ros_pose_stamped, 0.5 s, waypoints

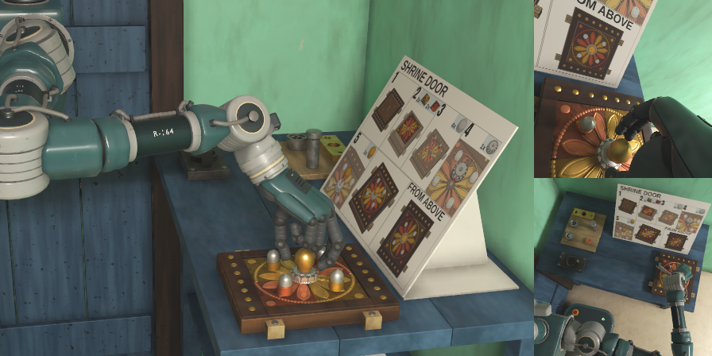R 423 -474 63, -1 0 -100, 84 -54 -1, 41, tips 15 18 124, 24 74 126, 6 75 126, -10 41 64, -22 38 59. Base. Camera 45 -1595 653, 25 89 -37, 97 -26 3
pose: {position: {x: 0.4231, y: -0.4743, z: 0.0626}, orientation: {x: -0.877, y: -0.481, z: 0.005, w: 0.002}}
gripper: {position: 0.0413}
thumb: {thumb_x: 0.0145, thumb_y: 0.0184, thumb_z: 0.1241}
index: {index_x: 0.0235, index_y: 0.0744, index_z: 0.1257}
middle: {middle_x: 0.0058, middle_y: 0.0751, middle_z: 0.1255}
ring: {ring_x: -0.0098, ring_y: 0.0410, ring_z: 0.0641}
little: {little_x: -0.0215, little_y: 0.0384, little_z: 0.0586}
base: {forward: 0.0000, left: 0.0000, turn_left: 0.000}

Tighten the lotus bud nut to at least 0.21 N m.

pose: {position: {x: 0.4226, y: -0.4758, z: 0.0628}, orientation: {x: -0.606, y: -0.795, z: 0.001, w: 0.002}}
thumb: {thumb_x: 0.0146, thumb_y: 0.0184, thumb_z: 0.1241}
index: {index_x: 0.0235, index_y: 0.0745, index_z: 0.1257}
middle: {middle_x: 0.0058, middle_y: 0.0749, middle_z: 0.1255}
ring: {ring_x: -0.0098, ring_y: 0.0401, ring_z: 0.0657}
little: {little_x: -0.0214, little_y: 0.0386, little_z: 0.0591}
